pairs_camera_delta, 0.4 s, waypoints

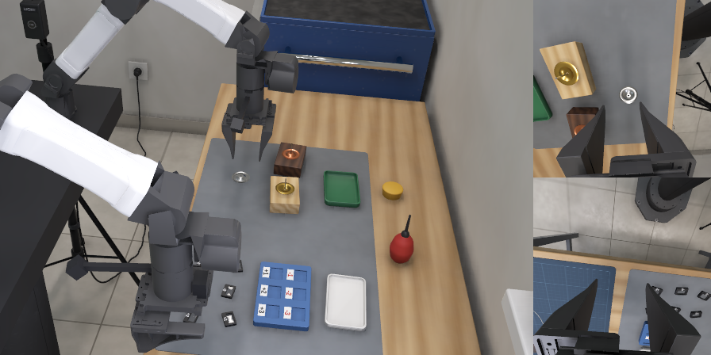R -180 224 971, -4 79 61, 5 -61 79, 75. L -42 -49 1361, -3 80 60, -99 -8 6, 54. Camera 853, 6 -80 -60

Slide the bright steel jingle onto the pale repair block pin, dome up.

R: position x=+0 y=+0 z=+0 | L: position x=-12 y=+18 z=+22 rotation rx=+0.7 ry=-0.5 rz=+1.1
